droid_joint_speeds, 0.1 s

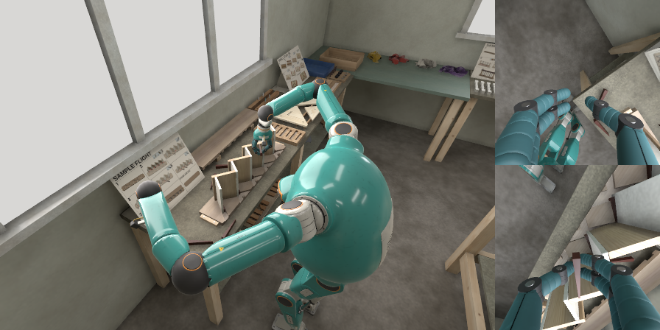R joints 96 78 -79 124 89 -82 32, 419 -240 208, 12 -7 -99, 81 58 6, 3, tips 0 -11 144, 12 10 146, -12 9 146. L joints 76 90 -57 101 -82 91 -10, 447 405 237, -1 1 -100, 76 -65 -1, 21, tips 0 20 146, 12 -19 147, -12 -18 146. Torso joints 463. Base. Camera -98 733 1064, 40 -65 -65, -86 -52 -1

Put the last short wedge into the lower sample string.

[-0.30, 0.19, -0.10, 0.24, -0.36, 0.29, -0.25, 1.00, 0.000, 0.000, 0.000, 0.000, 0.000, 0.000, 0.000, 0.000, 0.000, 0.00, 0.01, 0.00, 0.00, 0.00, -0.01, -0.01, 0.83, 0.000, 0.000, 0.000, 0.000, 0.000, 0.000, 0.000, 0.000, 0.000, 0.000, 0.000, 0.000, 0.00]
